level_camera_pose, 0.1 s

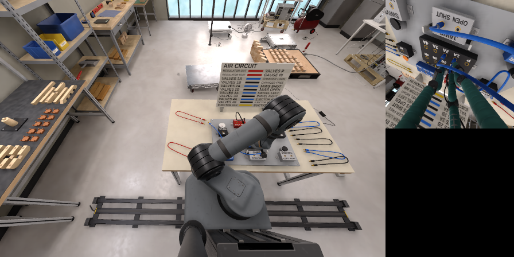R 415 796 409, 27 87 42, -46 50 -73, 25. Base. Head 0 57. Camera 912, 0 84 54, 100 0 0
R604699352527587542454550427025 B500500500 E500500

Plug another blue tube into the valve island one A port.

R604693352530587540449550430025
